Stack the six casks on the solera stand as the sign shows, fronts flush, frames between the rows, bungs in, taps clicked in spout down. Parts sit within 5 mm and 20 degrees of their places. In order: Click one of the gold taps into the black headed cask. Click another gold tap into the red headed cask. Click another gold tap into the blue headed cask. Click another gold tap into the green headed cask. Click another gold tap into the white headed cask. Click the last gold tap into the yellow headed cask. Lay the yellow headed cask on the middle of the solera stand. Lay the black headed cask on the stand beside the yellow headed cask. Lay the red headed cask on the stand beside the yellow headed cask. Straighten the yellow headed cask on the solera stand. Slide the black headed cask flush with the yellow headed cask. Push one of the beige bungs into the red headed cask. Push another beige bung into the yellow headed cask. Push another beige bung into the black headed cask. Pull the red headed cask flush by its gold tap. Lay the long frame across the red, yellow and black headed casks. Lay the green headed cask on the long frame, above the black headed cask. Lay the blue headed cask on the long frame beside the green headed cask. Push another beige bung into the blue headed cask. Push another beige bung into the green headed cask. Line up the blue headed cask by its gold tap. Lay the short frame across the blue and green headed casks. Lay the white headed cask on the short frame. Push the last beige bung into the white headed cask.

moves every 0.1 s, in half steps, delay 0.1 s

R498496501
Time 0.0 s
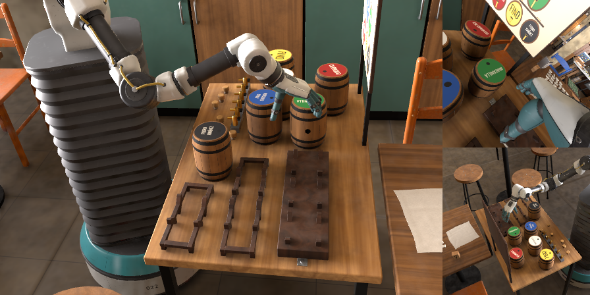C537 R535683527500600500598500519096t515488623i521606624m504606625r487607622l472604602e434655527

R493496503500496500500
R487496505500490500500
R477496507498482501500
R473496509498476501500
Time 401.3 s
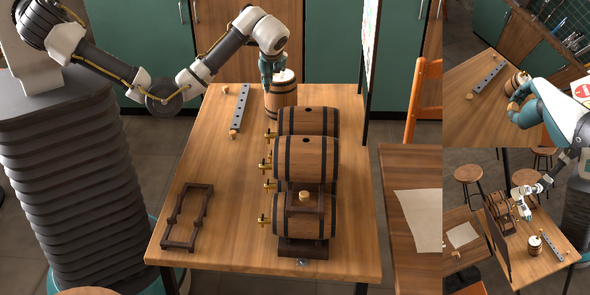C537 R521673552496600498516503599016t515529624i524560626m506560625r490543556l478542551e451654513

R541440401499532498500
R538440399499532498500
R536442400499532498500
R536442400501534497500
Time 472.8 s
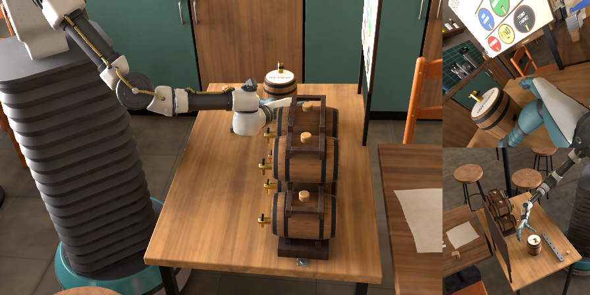C537 R531701574505533594600500494096t515478618i521615619m504616620r487617616l472612597e430653522

R497502519
R497510540500498500500
R498516557
R499516561
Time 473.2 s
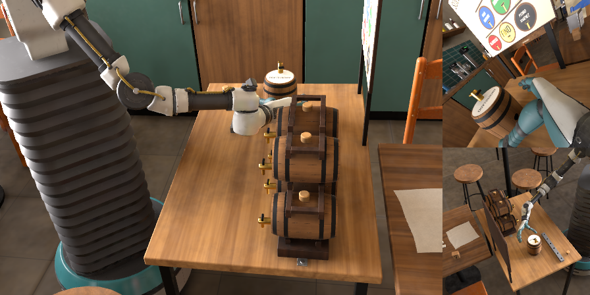C537 R530702577505533594600500495096t515478618i521615619m504616620r487617616l472612597e431654525

R501516560
R502516558
R500512548
R499508533
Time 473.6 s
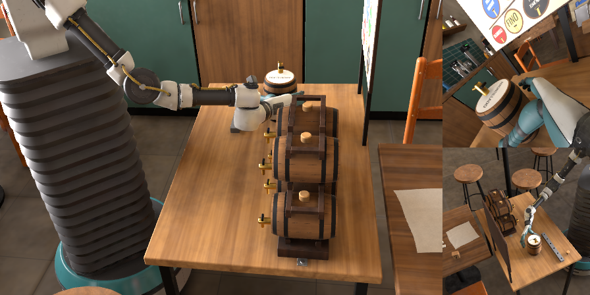C537 R531706588504533594600500495096t515478618i521615619m504616620r487617616l472612597e433655534

R497502519
hold
hold
Rt500502501i500497502m500499501r500497502l499498502
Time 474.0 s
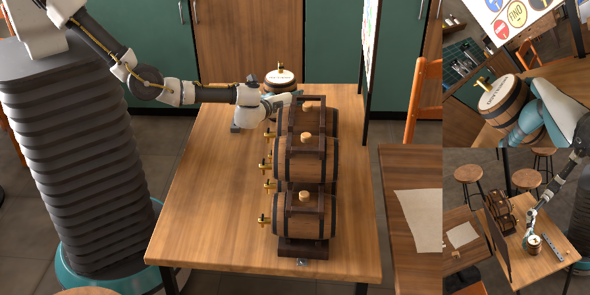C537 R531707593505533594600500495096t515478618i521615619m504616620r487617616l472612597e434655538

Rt500505503i500494504m500496503r500494503l500490507
Ri500494504r500494503
Rt500501500i500497501m500495503r500494503
Rm500495503r500496503l500497502
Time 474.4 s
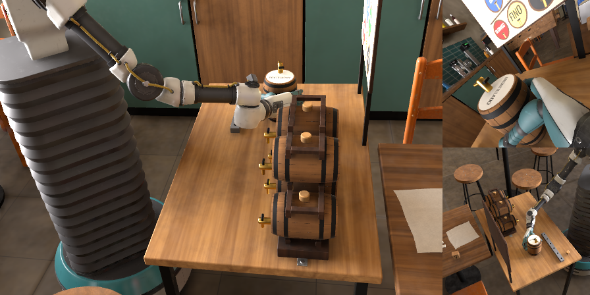C537 R531707592505533594600500495096t514480619i521614621m504612622r487611619l472603603e434655537

Rm500495503r500496502l500496502
Ri500499500m500495502r500495501
Rm500494501r500494500
Rm500495500r500495500l500499501
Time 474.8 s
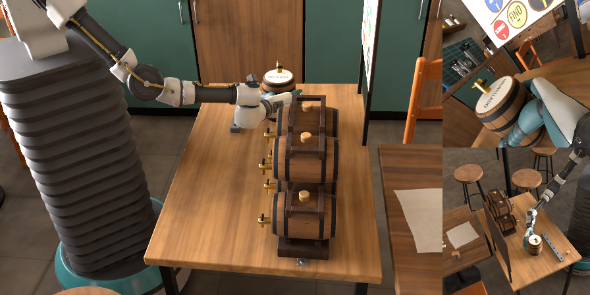C537 R531707592505533594600500495096t515480618i521610622m504607625r488606621l472599605e434655537

Rt500501500i500501499m500495500r500495500
R498496501t500501500m500495500r500495500l500498501
Rt500503501i500499500m500499500r500498500
Rt500526507i500483505m500494501r500496501l500502499
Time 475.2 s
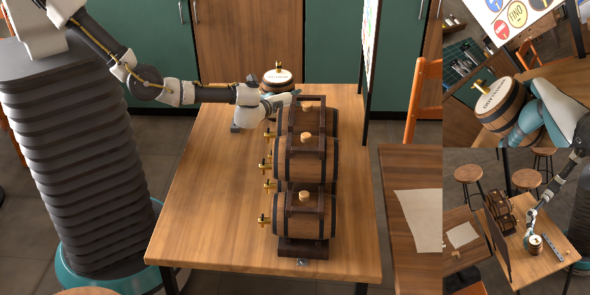C537 R531707593505533594600500495096t515479618i521609623m504601625r488600621l472597606e434655538

Rt501550506i499471506m500487501r500494501
Rt502564500i499464505m500481500r500490501
Ri499464505
Rt500561498i499463505m501480500
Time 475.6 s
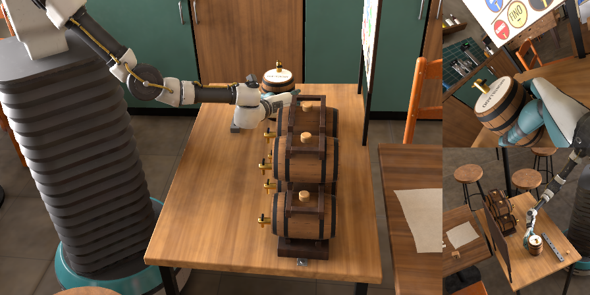C537 R531707592504533594600500495096t516483621i521607624m504602626r487600622l473597606e434655537

hold
hold
R498496501t499540503i499476505m500487500r500493501
R496496502t500509502i500495502m500497500r500498500l500501500
R493496503t501496498i500506498m500503500r500504500
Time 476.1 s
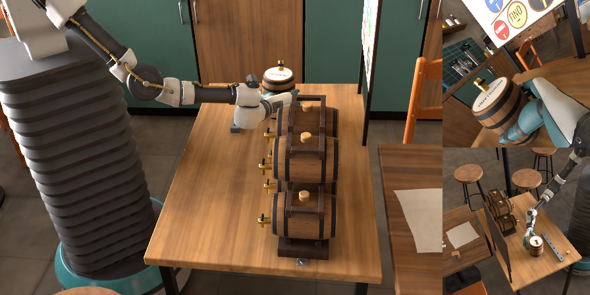C537 R531707592505533594600500495093t516490623i521598626m504597626r487595622l473597606e434655537

R490498506t501486495i500514495m500509500r500509499l500503499
R490496508500502500500t501485494i500514494m500513497r500512498l500507497
R492496508500504500500t499494497i500508495m500512495r500514495l500512492
R494496507500504500500t499499499i500505496
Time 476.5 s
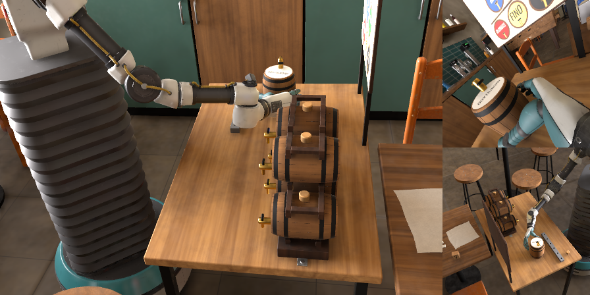C537 R530707593505533594600500494096t517478618i521610622m504608624r487606621l473601604e433656537

R497496508t500502500l499508494
R497496508t500502500i500501498
R498496505
Rt499500500
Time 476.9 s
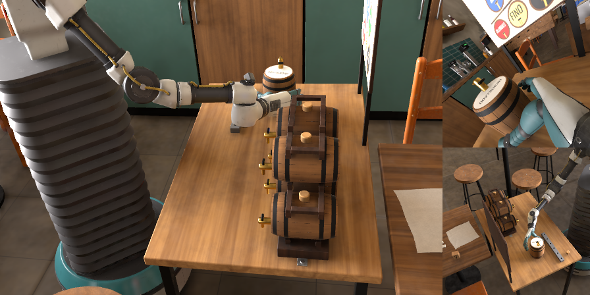C537 R530707594506533594600500493096t516480618i521613619m504614621r487615617l472611597e431657537

Rl500500501
hold
R498496505t500498499i500502499m500501499r500502499l500501499
R499494513502502499500
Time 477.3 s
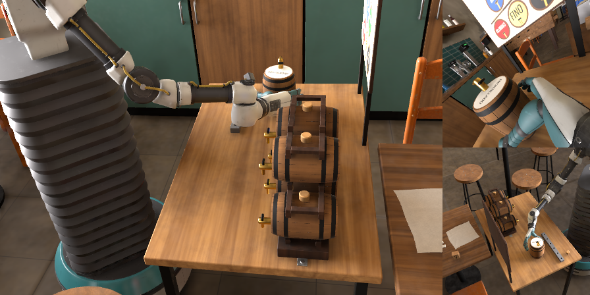C537 R530707594506533594600500493096t515480618i521614619m504614621r487615617l472612597e431657538

R500494520504502500500
R500494522
R500494520
R500494515
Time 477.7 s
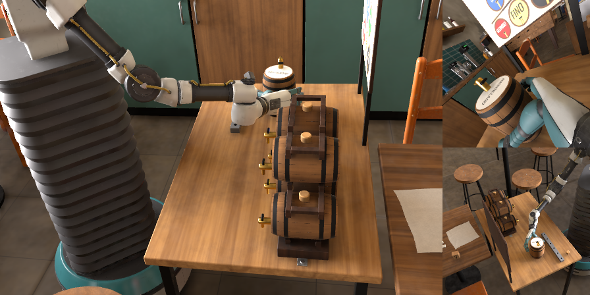C537 R530707598507531595600500492096t515478617i521615618m504615620r487616616l472610598e432657539

R498496510
R498496505
hold
hold
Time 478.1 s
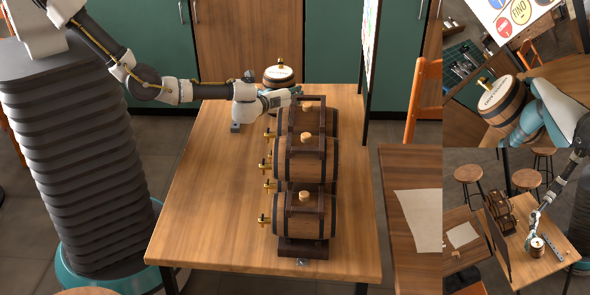C537 R530707599507531595600500492096t515478617i521615618m504615620r487616616l472610598e432657541

hold
R499496503
Rt500504503i500495503m500495503r500495503l500493505
Rl500491506
Ri500495503m500495503
Rt500504502i500495503m500495503r500496503
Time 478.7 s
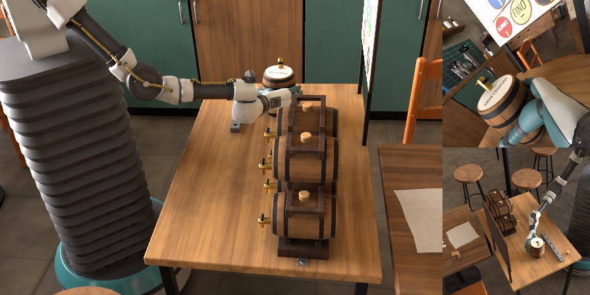C537 R531707600507531595600501492096t515481620i521611621m504611623r487612619l472602604e433656541

Rt500506503i500495503m500495503r500496503l500496502
Ri501500500m500495502r500495502
Rt500502501i500496502m500499500r500493501l500501499
Rt501510502i500492503
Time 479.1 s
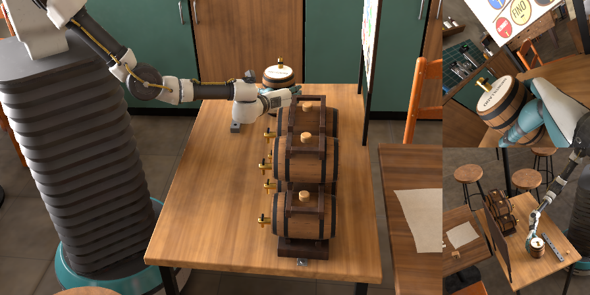C537 R531707599507531595600500492096t515480620i521613621m504607625r487606621l472599605e433656541

R497496503t501516504i499489504m500499500
Rt501518504i500490503m500496500r500497501
Rt500515504r500496501
hold
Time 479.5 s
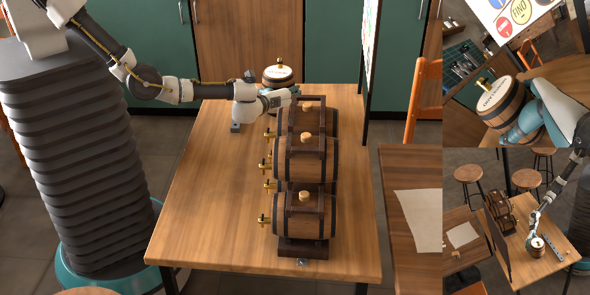C537 R530707600507531595600500492096t516485621i521608623m504607625r487605621l472601603e433656541

Rm500496501
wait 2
Rt500530504i499485504m500491501r501494501
Rt501551501i499473505m500484501r501491502
Rt502564496i499466505m500480501r501488502
Rt502563495i499465505m501479501
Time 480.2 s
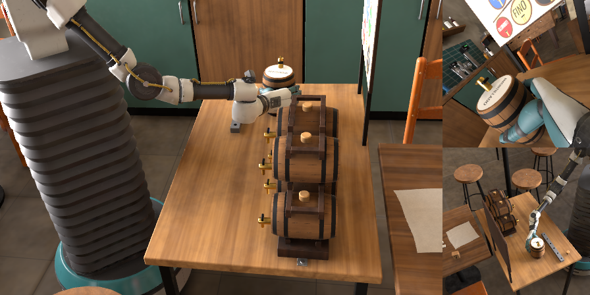C537 R531707600507531595600500492096t516487622i521608623m504607625r487605621l472601603e433656542

hold
Rt501562495m501478501r501487502
hold
hold
R498472501
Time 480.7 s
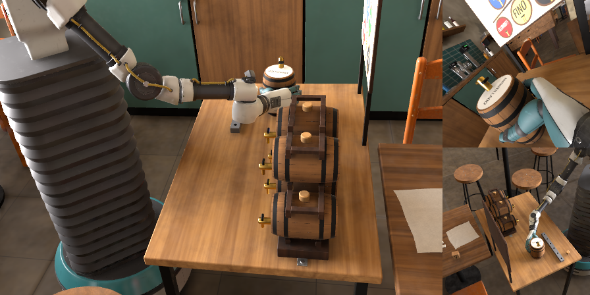C537 R531707600507531595600500492096t517488622i521608623m504607625r487605621l472601603e433656541

R498448501t500561495r501487502
R499426503
R497426503r501486502
R496446502
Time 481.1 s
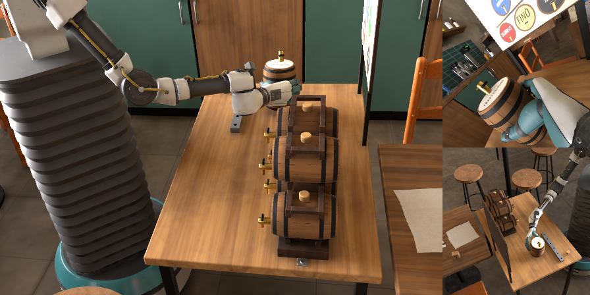C537 R531697600507531595600501492096t513490623i520607623m503607625r487605621l472601603e427659538

hold
hold
hold
R496492502t506559495r501485503
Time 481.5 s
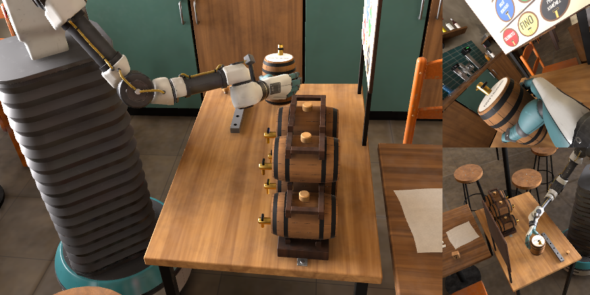C537 R531695600507531595600501492096t512489623i520607623m503607625r487605621l472601603e427660538

hold
hold
R486502497504500498500
R478512494508500499500
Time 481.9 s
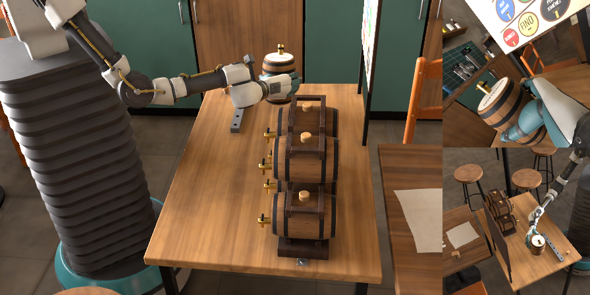C537 R530695600507530595600500492096t514489623i520607623m503606625r487604622l472602603e426660537

R471518493510500498500
R472516494512500497500
R472516494512500497500
R471518493511500500500
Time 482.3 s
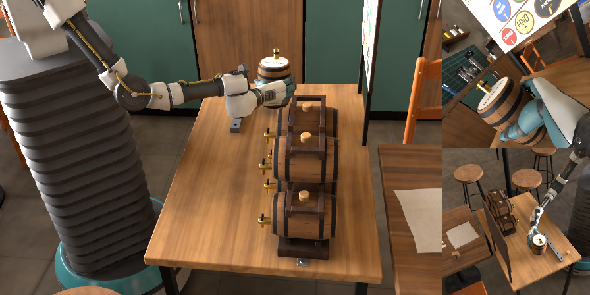C537 R525699598508524597600500492096t515490623i520607623m503607625r487605622l472602603e424661534

R472516494511500500500
R472518494510500498500
R480518498508500499500
R490516498
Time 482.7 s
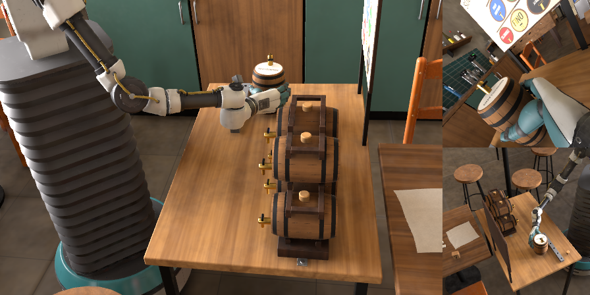C537 R521704597508518598600500492096t515489623i520607623m503606625r487605622l472602603e423661533

R496510502
R498504501
R496498502
hold
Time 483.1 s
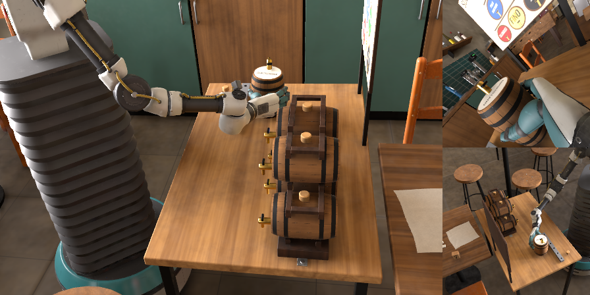C537 R521706597508517598600500492096t515489623i520607623m503606625r487604622l472602603e425660534

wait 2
Rt502554497i501469505m501481502r500489502
R498496501t500538502i501479505m501486502r500492502l500500501
Rt500513503i500493502m500496501r500498501
Rt501500500i500502499m500502499r500501500l500501499
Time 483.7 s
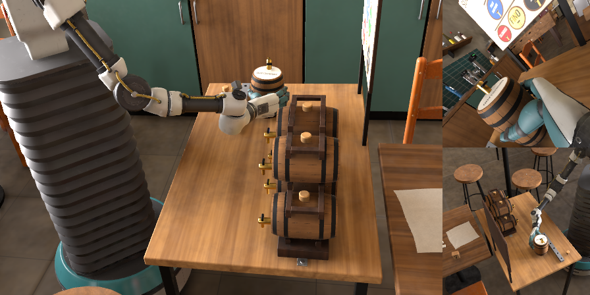C537 R521706597508517598600500492096t515488623i520607623m503606625r487604622l472602604e425660534

Rt501498500i499504498m500504498r500504499l500503498
Rt501497500i500506497m500506497r500505498l500506496
Rt501489494i500512492m500511493r501511494l500511492
Rt501489493i501506496m501506496r501509495l500508494
